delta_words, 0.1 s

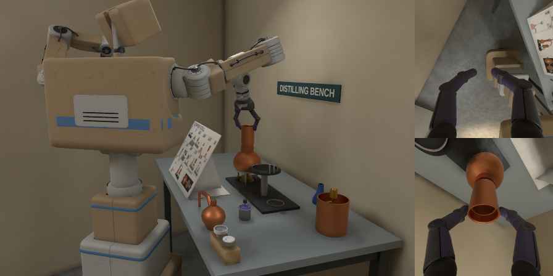R 183 253 1443, 19 94 29, -85 0 52, 51, tips 0 -34 146, 0 34 146. L -476 173 1580, 0 100 0, 97 0 -25, 26, tips 0 22 146, 0 -21 147. Base. Camera 525, 0 21 98, 100 1 0

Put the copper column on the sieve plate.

R down 6 tipaway 0 close 15t500517496i500476494 L right 0 close 1t500500500i500501500 B500500500
